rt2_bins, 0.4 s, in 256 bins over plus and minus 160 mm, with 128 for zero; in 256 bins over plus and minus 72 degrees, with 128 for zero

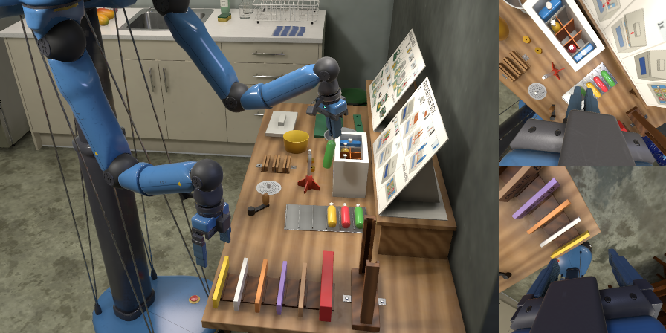R 520 -248 195, 0 0 -100, 0 -100 0, 94. L 597 330 273, 11 17 -98, 90 -44 2, 10. Base. Camera 1141 -1042 1063, -45 72 -53, 86 52 -3

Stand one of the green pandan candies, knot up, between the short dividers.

0 128 128 128 128 128 128 0 122 209 143 142 119 93 252 128 128 128
